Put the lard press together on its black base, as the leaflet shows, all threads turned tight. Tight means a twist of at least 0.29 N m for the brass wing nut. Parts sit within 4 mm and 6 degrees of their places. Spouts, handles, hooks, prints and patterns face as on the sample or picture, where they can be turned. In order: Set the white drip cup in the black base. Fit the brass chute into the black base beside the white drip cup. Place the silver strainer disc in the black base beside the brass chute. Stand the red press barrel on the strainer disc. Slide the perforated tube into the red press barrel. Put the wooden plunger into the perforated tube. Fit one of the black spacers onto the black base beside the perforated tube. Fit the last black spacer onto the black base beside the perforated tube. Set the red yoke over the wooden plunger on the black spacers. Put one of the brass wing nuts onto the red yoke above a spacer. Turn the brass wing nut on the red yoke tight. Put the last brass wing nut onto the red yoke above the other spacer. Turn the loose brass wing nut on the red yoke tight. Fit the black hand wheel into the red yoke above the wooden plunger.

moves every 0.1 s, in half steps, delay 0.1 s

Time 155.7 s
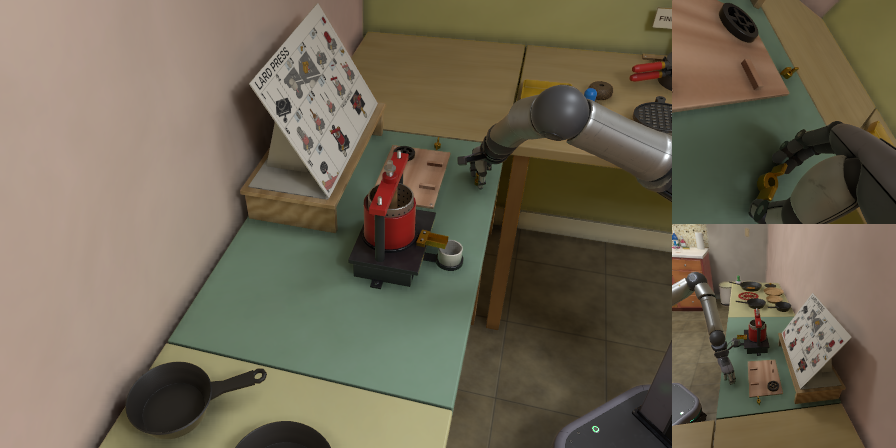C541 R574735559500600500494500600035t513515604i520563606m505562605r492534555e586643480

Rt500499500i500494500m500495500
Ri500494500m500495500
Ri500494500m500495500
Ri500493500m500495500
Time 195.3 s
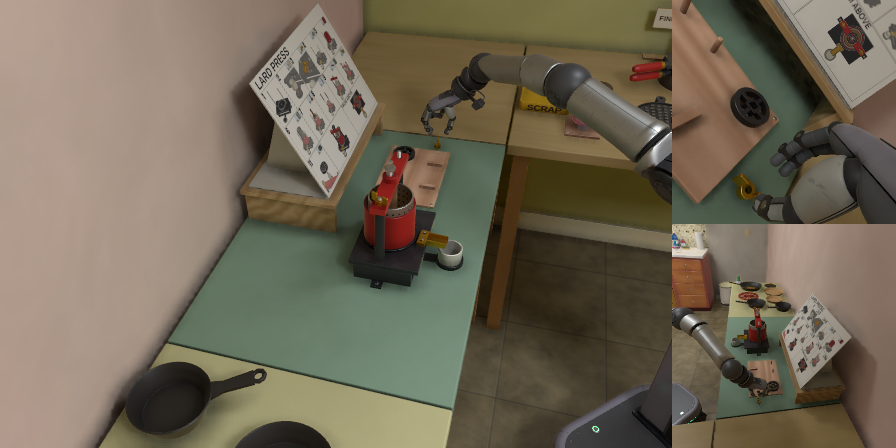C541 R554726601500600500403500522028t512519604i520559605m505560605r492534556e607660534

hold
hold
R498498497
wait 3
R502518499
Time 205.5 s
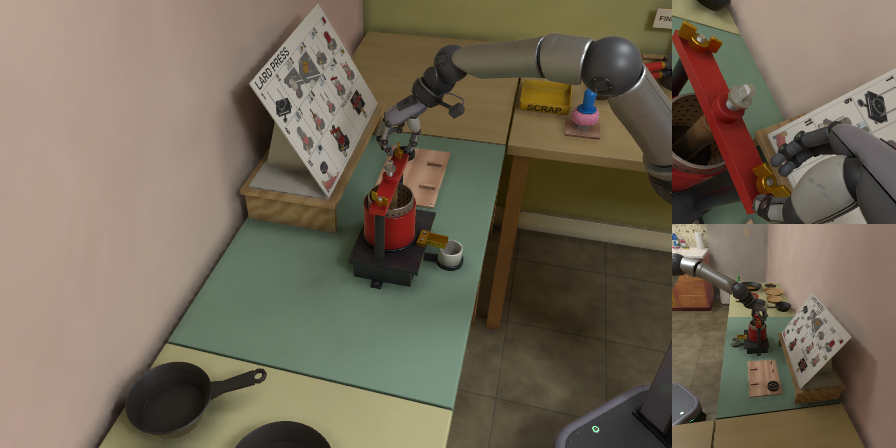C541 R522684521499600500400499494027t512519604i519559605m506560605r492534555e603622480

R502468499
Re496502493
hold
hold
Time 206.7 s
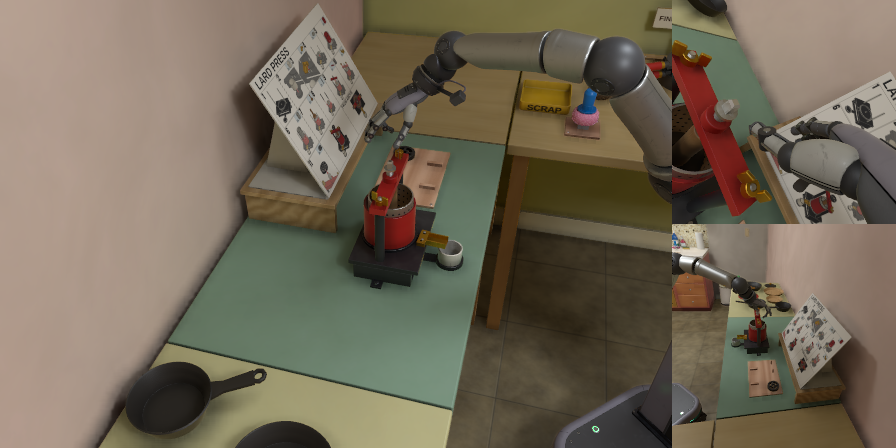C541 R522679521499600500400499494034t561570574i522614588m504620594r486589601e602622479

Rt490514490i500505495m500504496
Rt497500501i497494506m500493506r500508493
Rt497488509i492469520m499461517r500486508
Rt490476512i493441522m500425502r503441511
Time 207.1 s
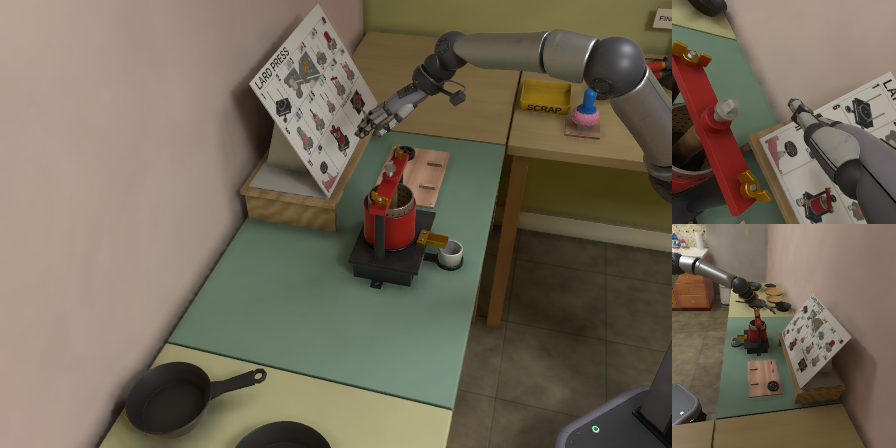C541 R522679521499600500400499494016t549583567i519608593m504613598r486614589e602622479

Rt480466507i496434512m501423470r506420483
Rt474463496i499456502m502452461r505438461
Rt480473495i501475496r503474460
Rt489485496i500491498r501496480
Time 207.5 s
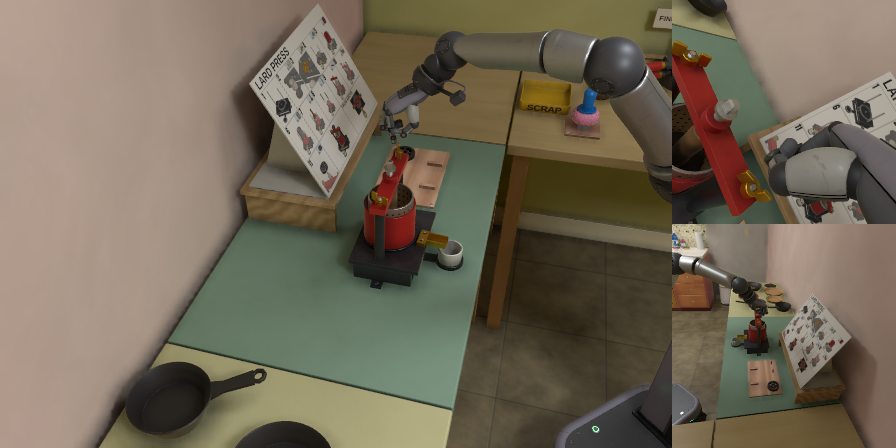C541 R522679521499600500400499494000t524543571i514545606m505537568r491534563e602622479

Rt494494498i500495498m500499495
R500500500m500500496r500500497
R486508509t498499499
R475520516t499500499m500500498r500500499
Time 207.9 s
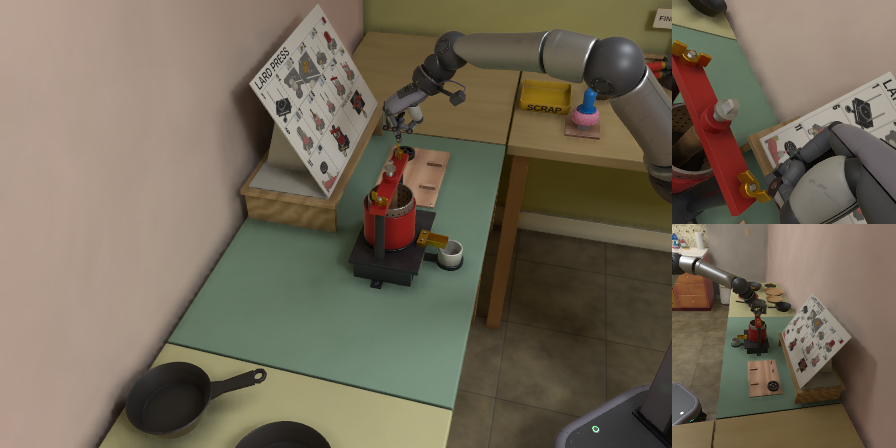C541 R522679522499600500400499494000t519537569i515539604m505537563r491534556e602623480

R475536516
R484544512
R505532511500500500500i500501501
R520514513500502500500
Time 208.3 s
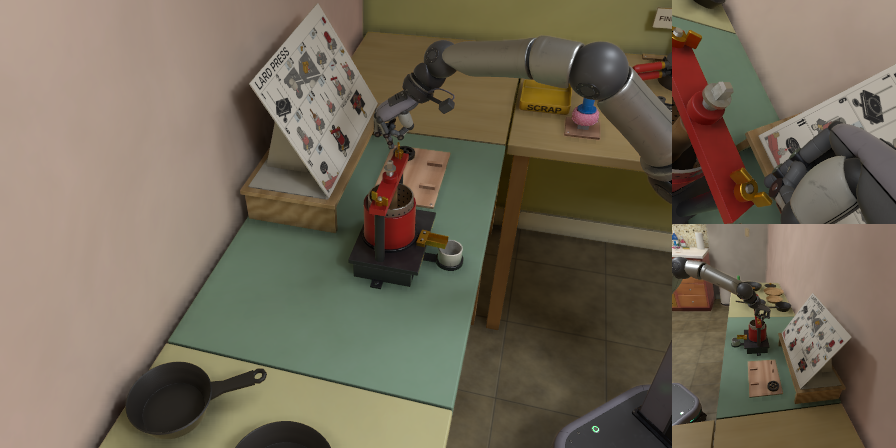C541 R518686525500600500400500494000t518536568i515538604m505536562r492534555e598626483

R532502510500506500500
R538500504500510500500i500501500
R538498493500512500500
R533498481500512500500i499500500
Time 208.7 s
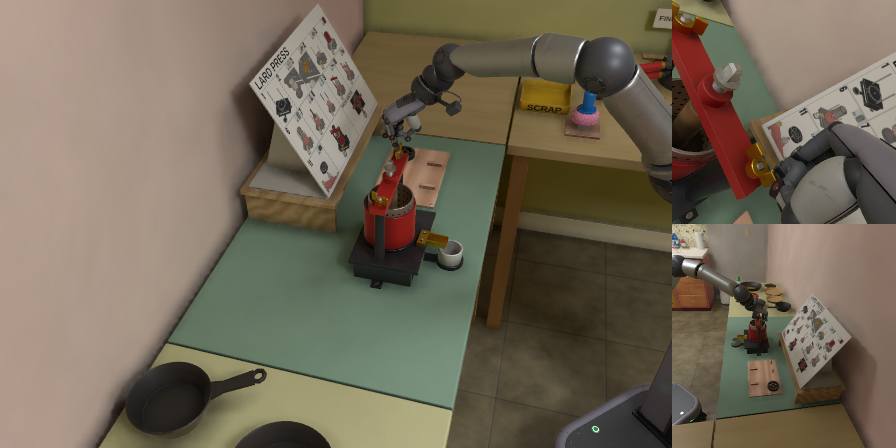C541 R524687526500600500400500499000t518537568i514542605m505536562r492534555e602623482

R524498471500514500500i500497499
R513498464500514500500
R498498459500514500500i501494498e496506453
R484498460500512500500i500496499
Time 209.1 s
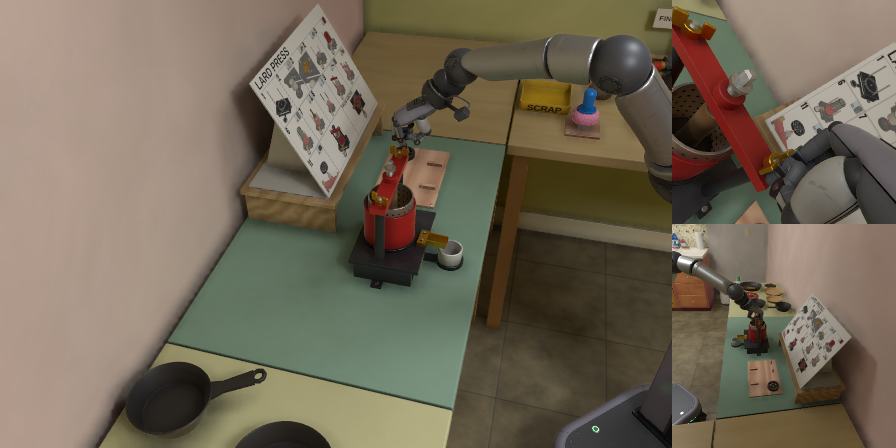C541 R527687521499600500400499508000t518537568i515539604m505536562r492534555e604621475

R474498469502512499500i499500500
R465500482499512498500i500501501
R464500499500514500500
R466500510500514500500
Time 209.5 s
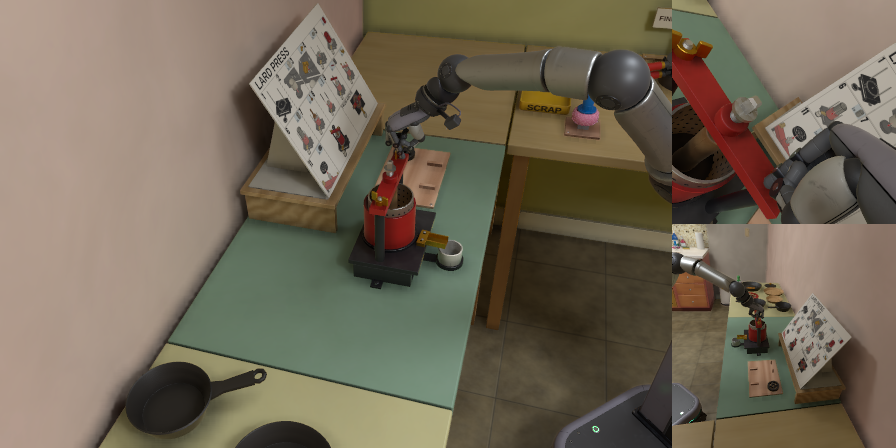C541 R522687517500600500401500516000t518537568i515536603m505536562r492534555e600625470

R473500522500514500500i499503501
R483500530500514500500i499505502
R498500534500514500500
R510498534500514500500i499504501
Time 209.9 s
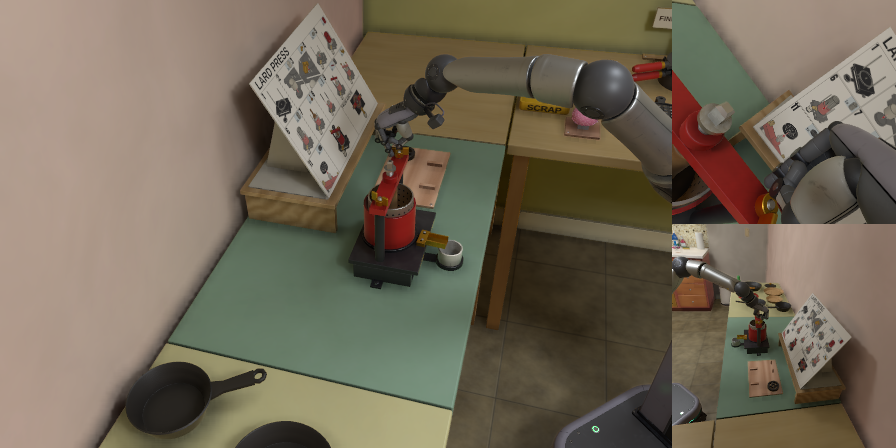C541 R518687522500600500403500524000t518537568i515539604m505536562r492534555e597628472

R523498528501514502500
R532498520501514502500
R538498507500514500500i499504501
R537496495500514500500
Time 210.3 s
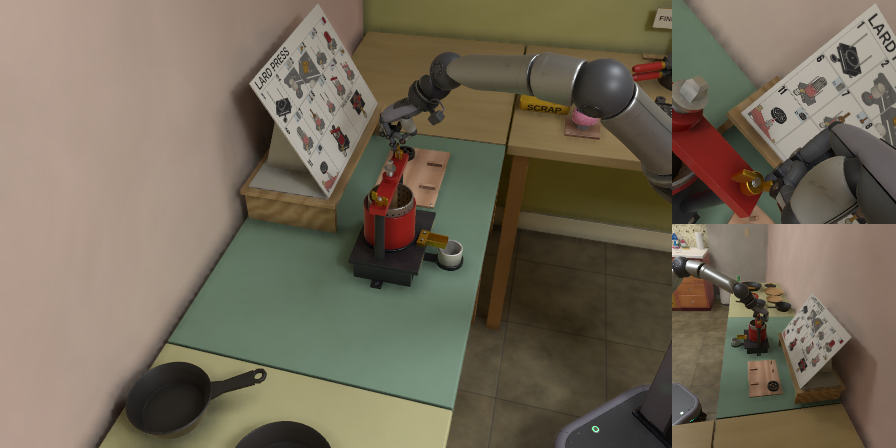C541 R522687526500600500405500533000t518537568i514540605m505536562r492534555e598627471

R534498483500514500500
R529498475500514500500e512500455
R516498466500512500500
R504498462500512500500
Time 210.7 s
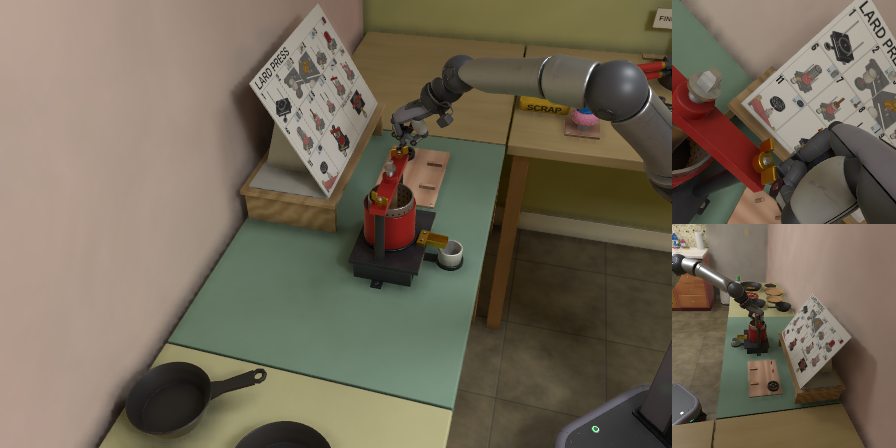C541 R527687523500600500409500541000t518537568i514543605m505536562r492534555e600626464

R490498461502512499500i499500500
R477498467500514500500i499500500
R467500478500514500500i500501500
R462500493500514500500i500501500
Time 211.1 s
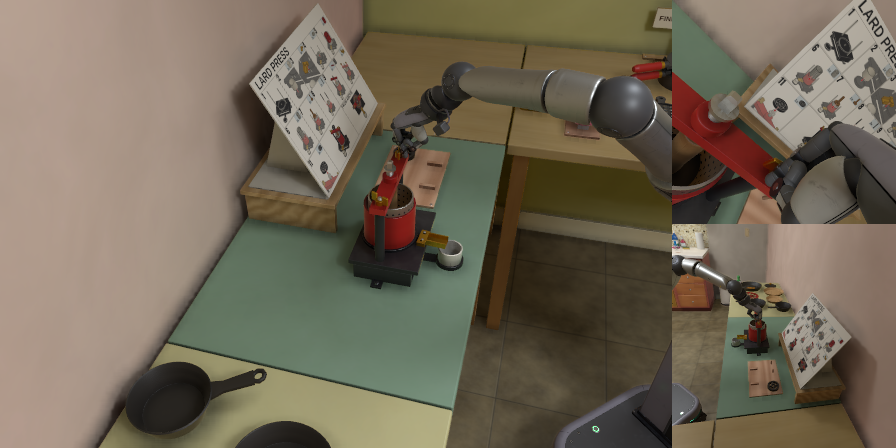C541 R524687518500600500412500548000t518537568i515539604m505536562r492534555e599630458

R464500506500514500500i500501500
R470500516500514500500i500501501
R481500526500514500500i499502501
R493498533500512500500
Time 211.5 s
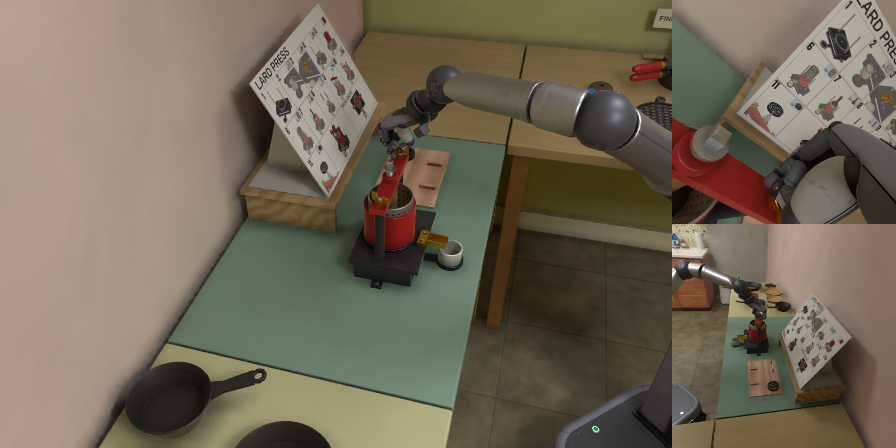C541 R518687520500600500417500556000t518537568i515539604m505536562r492534555e594635459

R505498535500512500500
R518498532500514500500i499503501
R528498522500514500500
R536498513500514500500
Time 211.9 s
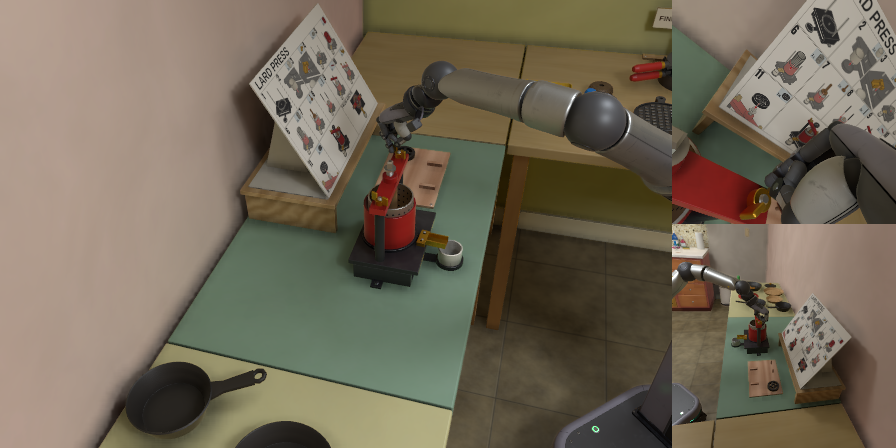C541 R520687526500600500422500562000t518537568i514541605m505536562r492534555e593636461

R539496499501514502500
R536496486501514502500e511502462
R529498475500514500500i500499499
R520498468500514500500i500497499
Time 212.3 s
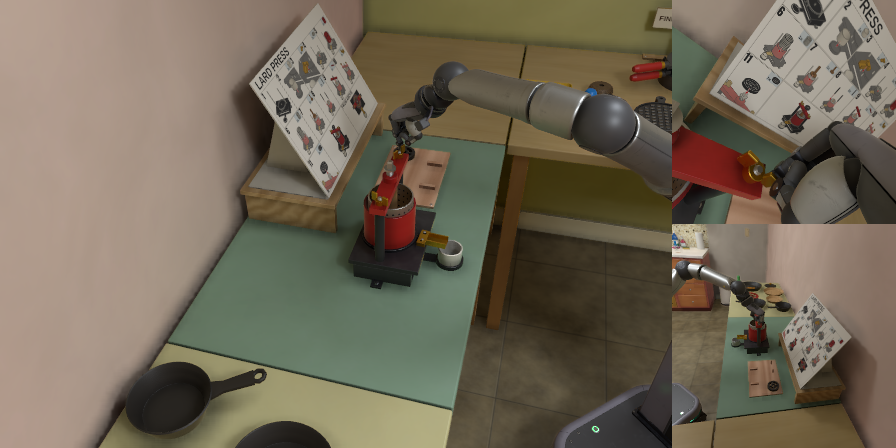C541 R526687524500600500428500569000t518537568i514544606m505536562r492534555e595636455

R507498462500514500500
R495498463500512500500i501495499
R481498467500512500500i501494498
R470500474500512500500
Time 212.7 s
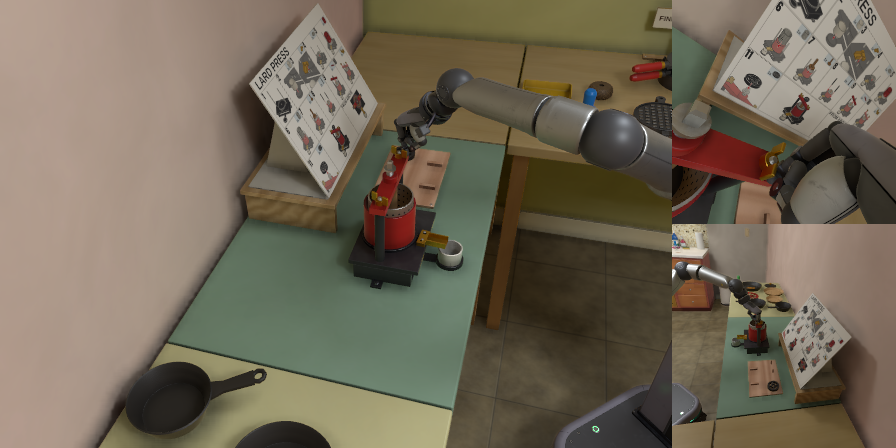C541 R526687519500600500434500575000t518537568i514541605m505536562r492534555e595639450

R464500487500514500500
R465502501502514499500i500499500
R470500516500514500500i499503501
R477500524500514500500
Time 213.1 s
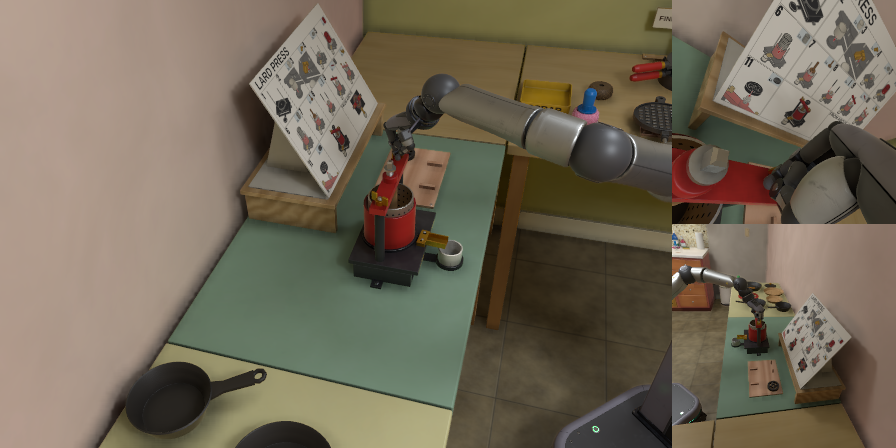C541 R520687518500600500440500580000t518537568i515536603m505536562r492534555e591644451

R490498532500514500500i499503501
R501498535500514500500i499504501
R512498530500512500500i499504501
R521498522500512500500
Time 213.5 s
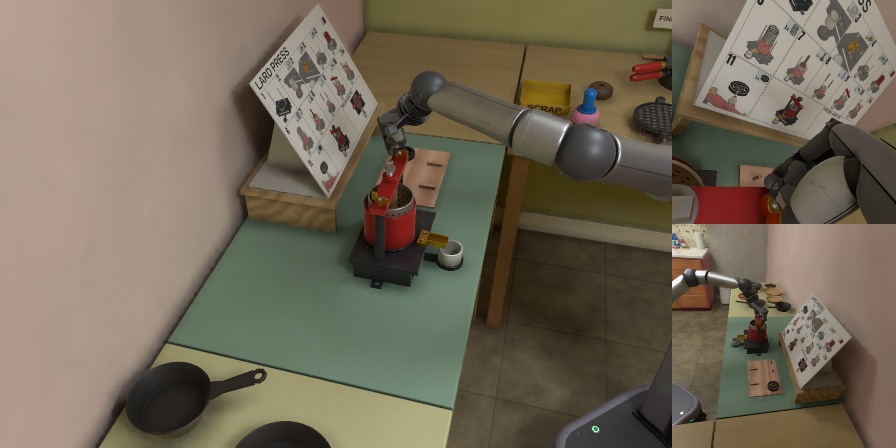C541 R519688524500600500447500585000t518537568i515539604m505536562r492534555e589646455

R519498512i499505502
Ri499505502
R506498501500502500500
Ri500500499
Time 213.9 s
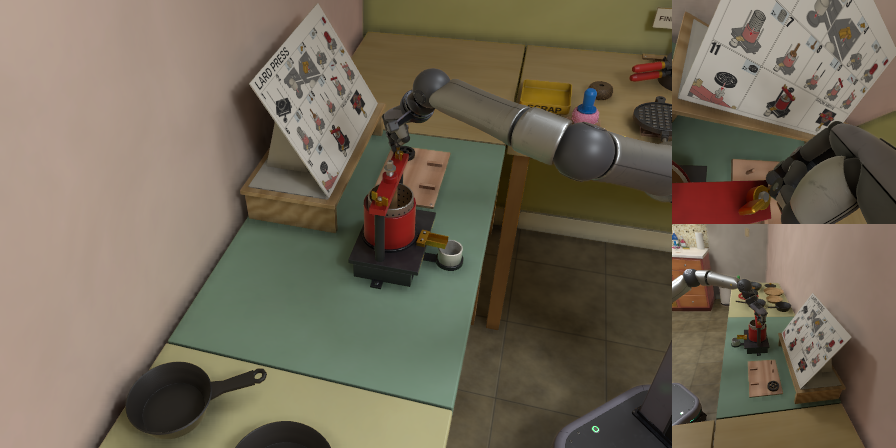C541 R521688526500600500450500587000t518537568i514544606m505536562r492534555e589646455

Ri500498499
R503496498500502500500i500496499
R503496498500514500500i500497499
R505496497501528502500e487532494
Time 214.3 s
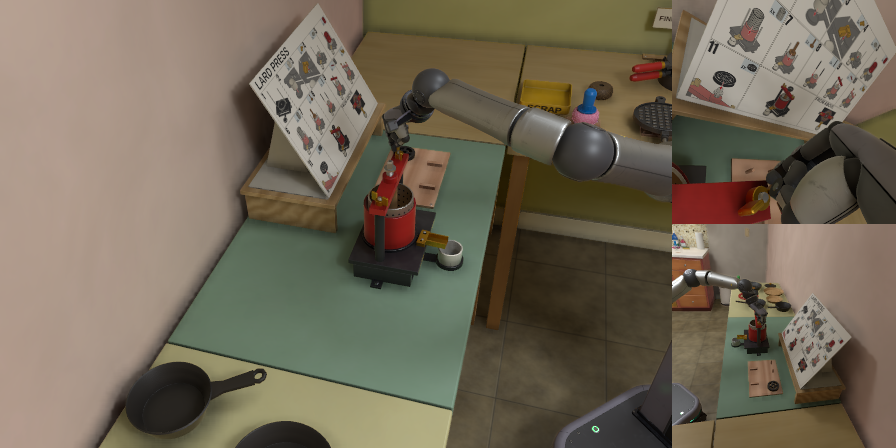C541 R521688526501600500453500588000t518537568i514543605m505536562r492534555e588646455

R506498498501538502500
R508498497500542500500
R509496499500542500500i500500499
R510496501500542500500
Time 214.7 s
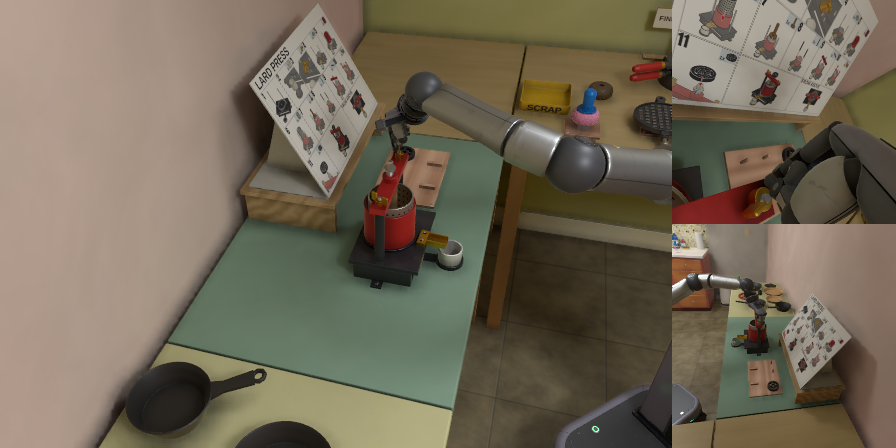C541 R521687526500600500475500597000t518537568i515539604m505536562r492534555e586652455

R512498500500542500500
R512498500500542500500
R512498497500540500500
R511496498500540500500
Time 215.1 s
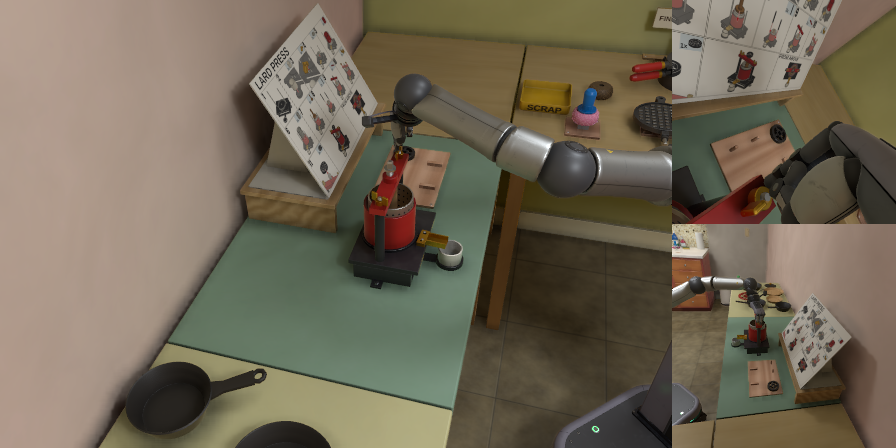C541 R523688526500600500501500600000t518537568i515538604m505536562r492534555e584656458

R511496495500542500500
R510498496500540500500
R508498497500528500500
hold
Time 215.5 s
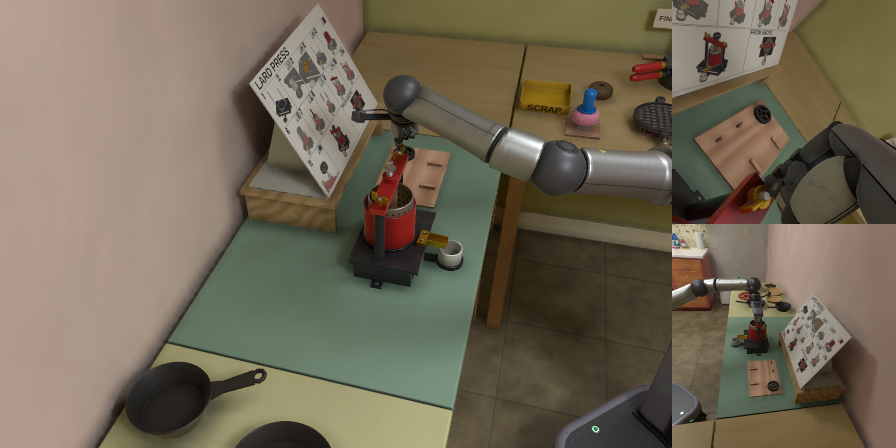C541 R524688526500600500524500597000t518537568i515538604m505536562r492534555e582657462

hold
Ri499503501
Ri500501500
R503494498i499503501
R503482498
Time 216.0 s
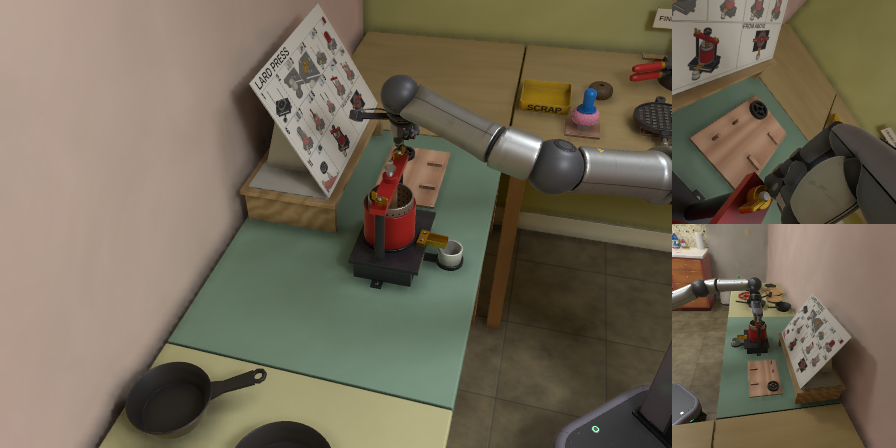C541 R524688525500600500526500597000t518537568i515538604m505536562r492534555e582657462

R503468498
R502458499i499502501
R502458499
R502470499
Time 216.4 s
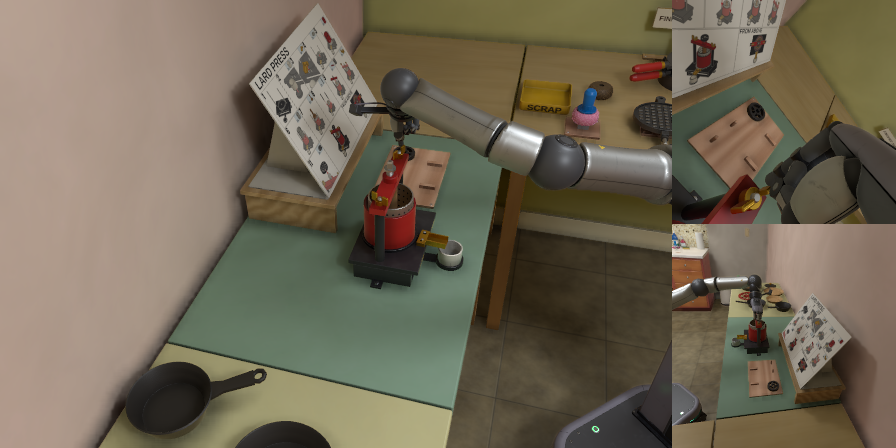C541 R524682525500600500526500597000t518537568i514541605m505536562r492534555e582655464

Ri500499500
hold
hold
R502502485500496500500e501512483
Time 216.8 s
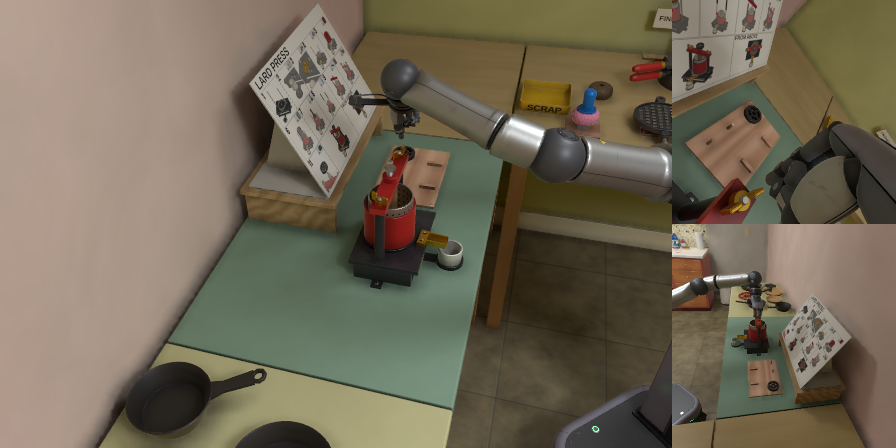C541 R524680525500600500526500597000t518537568i514541605m505536562r492534555e582654465

R503508467501490502500e504512462
R503516453501486502500
R504522450501486502500
R504530465500490500500
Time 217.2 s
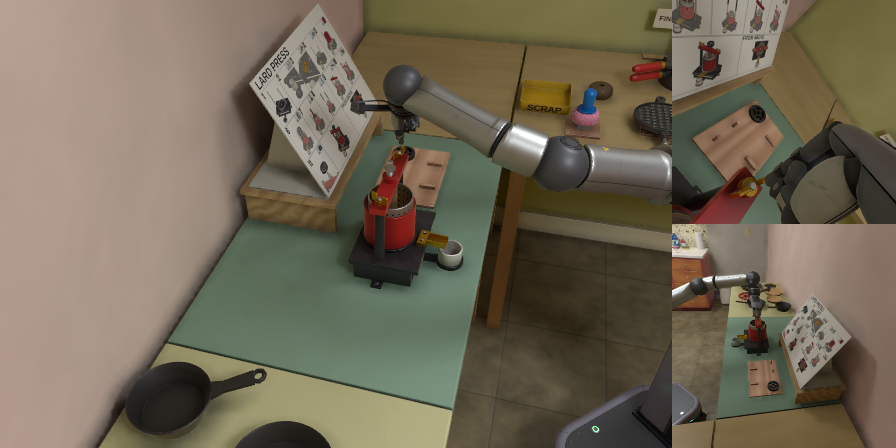C541 R524682520500600500520500598000t518537568i514540605m505536562r492534555e584656457

R501536483
R491526496
R479512504500498500500
R478502509500486500500
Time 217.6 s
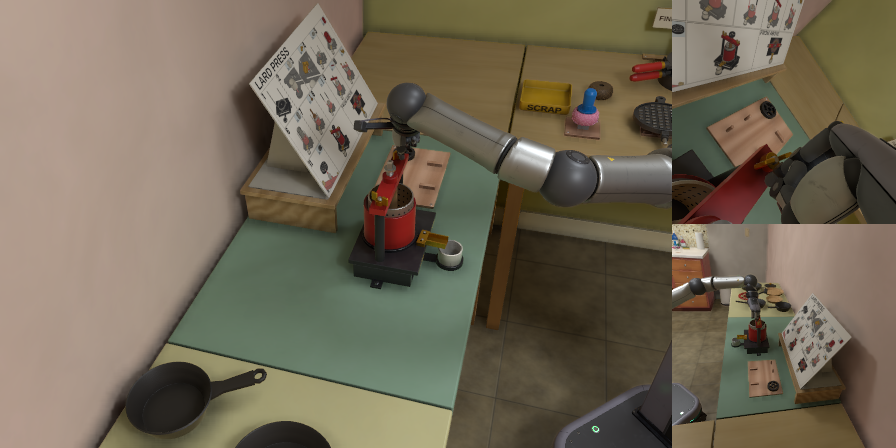C541 R523687517500600500517500599000t518537568i514540605m505536562r492534555e584658456

R480500513501472502500
R486500519501464502500
R490498521500460500500
R496498524500460500500
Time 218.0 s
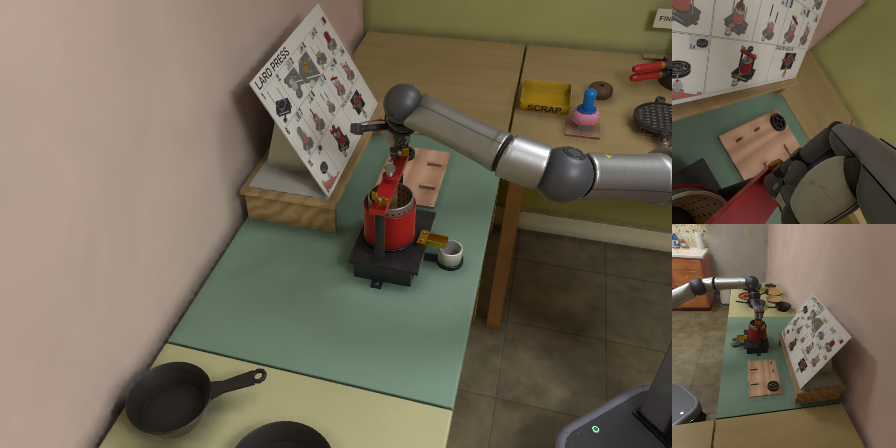C541 R519688519500600500501500600000t518537568i515539604m505536562r492534555e584656456

R500498526500460500500e507484496
R506498525501460502500e509482492
R512498523500460500500
R516498518500460500500i499503501
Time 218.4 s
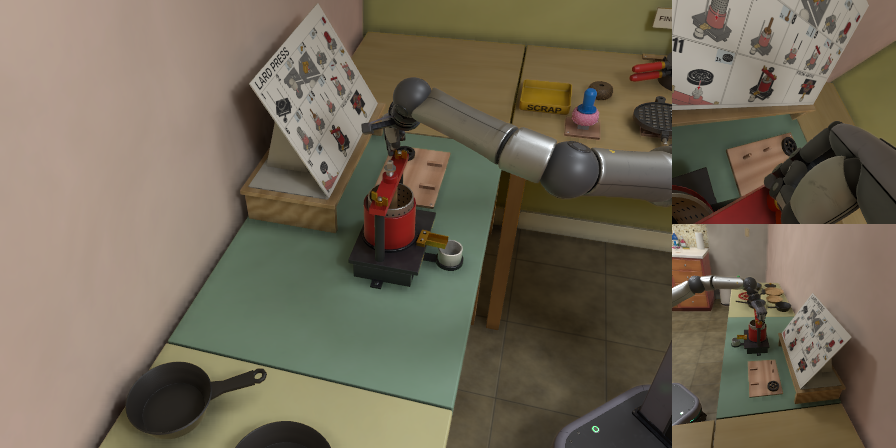C541 R519688523500600500476500597000t518537568i515538604m505536562r492534555e586653455

R519498512500464500500i499504501
R514496508501476502500
Ri499504501
R507498503500496500500
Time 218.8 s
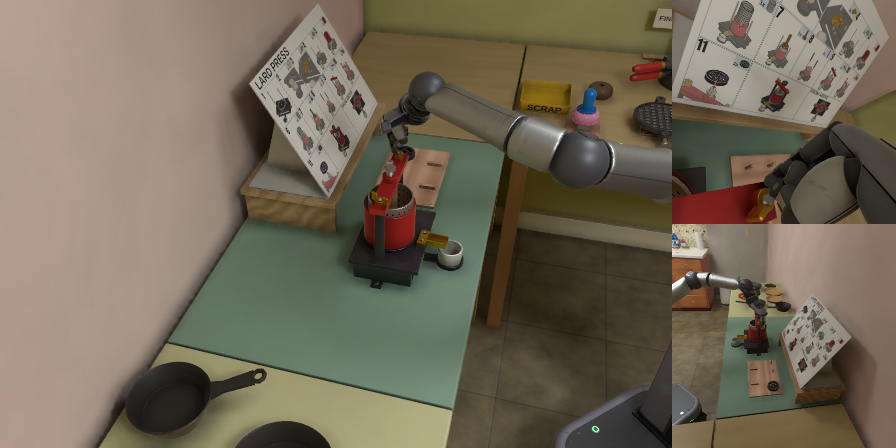C541 R520688525499600500457500590000t518537568i515539604m505536562r492534555e588648454

R507498500
Ri499505502
hold
R507496500500504500500i499505502
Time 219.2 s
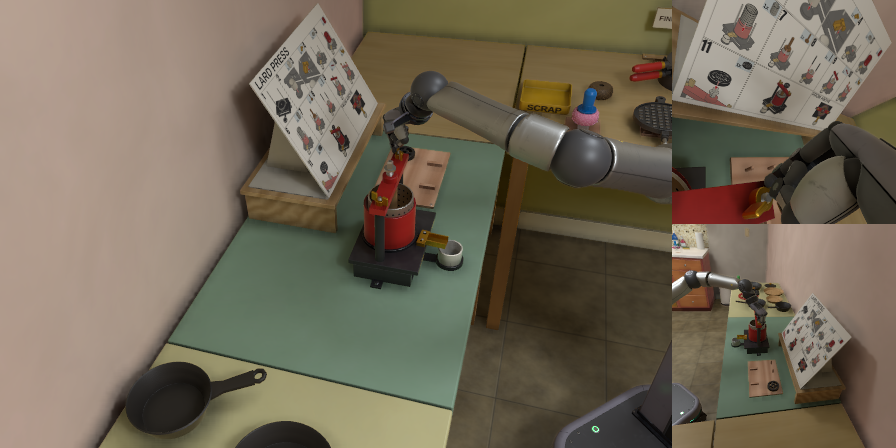C541 R521688525500600500456500590000t518537568i515540604m505536562r492534555e588648454

R511496502500518500500
R515496502500532500500
R519498500500542500500
R521498499500546500500
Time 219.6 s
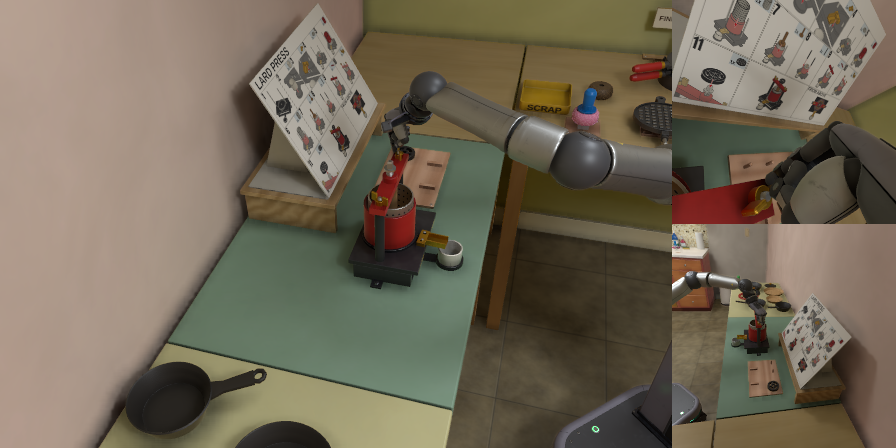C541 R521688526500600500466500594000t518537568i514542605m505536562r492534555e587650454

R522496498500548500500
R522496498500548500500i500501500e484532508
R524498497499550498500
R525498494499550498500
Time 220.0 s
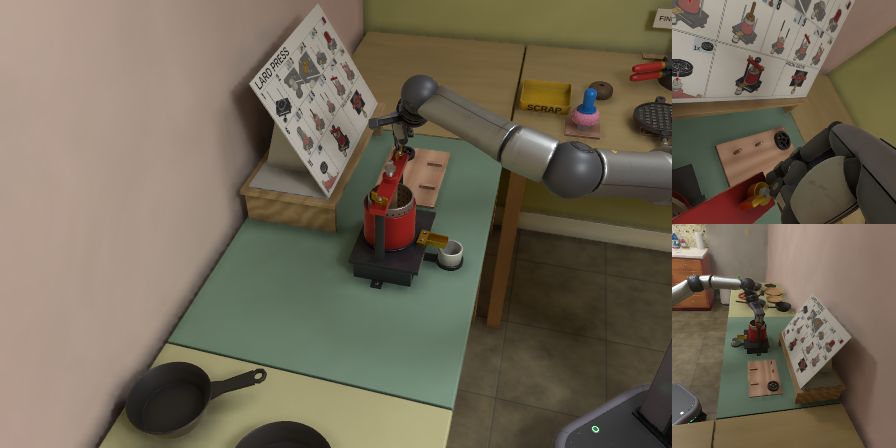C541 R523688525499600500493500600000t518537568i515542605m505536562r492534555e585655455

R526496493499548498500i499500500
R529496489502548499500
R529496486502548499500
R528496485499548498500i499499499
